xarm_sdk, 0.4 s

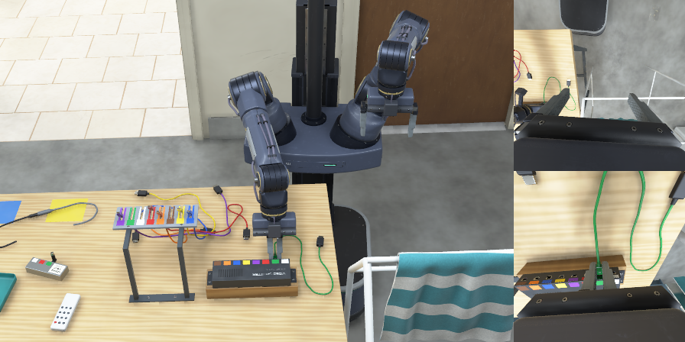R 708 -83 57, 32 3 -95, -10 100 0, 10. L 494 197 320, 0 0 -100, 0 100 0, 110. Base. Camera 1966 29 1390, -77 -9 -63, -9 100 -3
right.set_servo_cartesian([708.0, -82.7, 57.3, 180.0, 19.0, -174.4])
right.set_gripper_position(78)
left.set_servo_cartesian([493.7, 196.6, 320.5, -180.0, -0.1, -180.0])
left.set_gripper_position(850)
base.move(0.0, 0.0, 0.0)

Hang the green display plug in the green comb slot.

right.set_servo_cartesian([680.6, -100.7, 69.2, 179.8, 24.6, -174.0])
right.set_gripper_position(0)
left.set_servo_cartesian([493.5, 196.9, 320.5, -180.0, 0.0, -180.0])
